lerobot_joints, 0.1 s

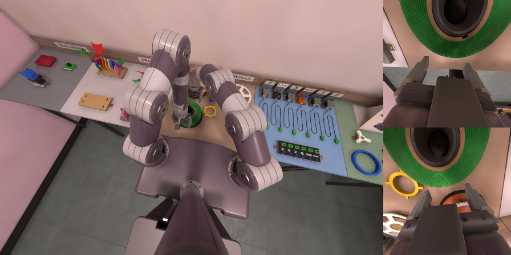R joints -34 61 20 53 0 45 -136, 495 102 76, 1 0 -100, 18 98 0, 84. L joints -13 37 24 125 1 -2 2, 293 136 75, -8 2 -100, -17 -99 0, 87. Torso joints 796. Base. Camera -2 13 826, 35 7 -93, 21 -98 0
{"right_j1.pos": -33.8, "right_j2.pos": 61.5, "right_j3.pos": 19.6, "right_j4.pos": 53.3, "right_j5.pos": 0.0, "right_j6.pos": 45.1, "right_j7.pos": -135.8, "right_grip.pos": 90, "left_j1.pos": -13.0, "left_j2.pos": 37.2, "left_j3.pos": 24.1, "left_j4.pos": 125.3, "left_j5.pos": 0.6, "left_j6.pos": -2.2, "left_j7.pos": 2.5, "left_grip.pos": 92, "t1.pos": 795.9, "forward.pos": 0.0, "left.pos": 0.0, "turn_left.pos": 0.0}

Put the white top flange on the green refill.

{"right_j1.pos": -32.4, "right_j2.pos": 56.3, "right_j3.pos": 19.7, "right_j4.pos": 56.4, "right_j5.pos": 0.2, "right_j6.pos": 47.8, "right_j7.pos": -132.8, "right_grip.pos": 90, "left_j1.pos": -12.0, "left_j2.pos": 36.0, "left_j3.pos": 17.7, "left_j4.pos": 123.5, "left_j5.pos": -1.1, "left_j6.pos": 18.0, "left_j7.pos": 1.5, "left_grip.pos": 92, "t1.pos": 795.8, "forward.pos": 0.0, "left.pos": 0.0, "turn_left.pos": 0.0}
